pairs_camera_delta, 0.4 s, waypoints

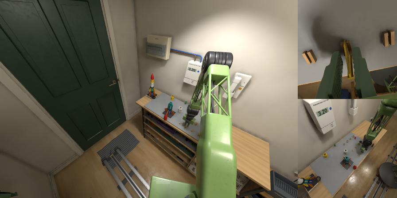R 403 289 1066, 0 78 63, 74 43 -53, 18. Base. Camera 931, 0 -78 -63

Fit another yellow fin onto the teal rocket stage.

position x=+0 y=+1 z=+0 rotation rx=+0.1 ry=+0.0 rz=+0.0 grip=-18
